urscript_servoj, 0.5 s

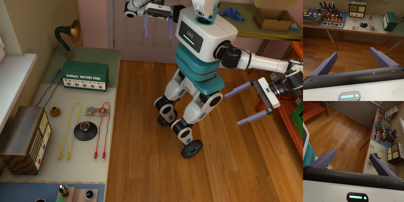R joints 80 40 -30 134 -81 89 14, 333 -38 390, 32 71 -63, 95 -25 20, 128. L joints 84 135 -60 112 -43 75 -31, 275 504 345, 68 -31 -66, -28 -95 14, 128. Torso joints 324. Base. Camera 988 860 1081, -41 -54 -73, -86 50 11
servoj([1.4037, 0.6963, -0.5168, 2.3416, -1.4065, 1.5490, 0.2367]) # right
rq_move(0) # right
servoj([1.4637, 2.3624, -1.0497, 1.9504, -0.7542, 1.3104, -0.5330]) # left
rq_move(0) # left
set_torso([0.324])
set_base([0.000, 0.000, 0.0000])

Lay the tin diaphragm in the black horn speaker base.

servoj([1.3960, 0.7004, -0.5153, 2.3368, -1.4079, 1.5478, 0.2259]) # right
servoj([1.4561, 2.3533, -1.0469, 1.9520, -0.7587, 1.3035, -0.5250]) # left
set_base([0.006, 0.000, 0.0584])
